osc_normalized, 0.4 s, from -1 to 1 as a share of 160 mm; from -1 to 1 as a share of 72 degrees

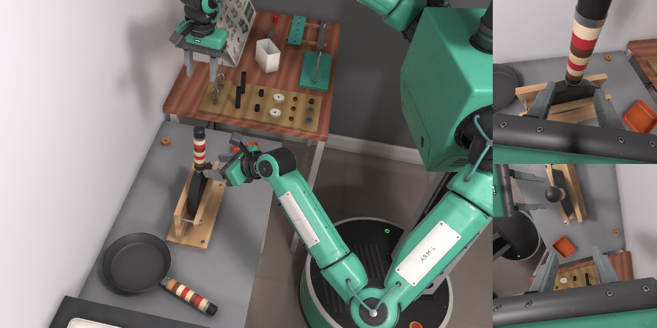R 685 -74 457, 0 0 -100, 93 -36 0, 50. L 648 43 249, 66 -48 -57, -59 -81 0, 56. Base. Camera 660 837 1145, -8 -66 -74, -100 5 6

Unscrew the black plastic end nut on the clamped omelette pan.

[0.003, 0.132, -0.051, 0.000, 0.005, -0.587, 0.10, 0.000, 0.000, 0.000, 0.000, 0.000, 0.000, -0.01, 0.000, 0.000, 0.000]
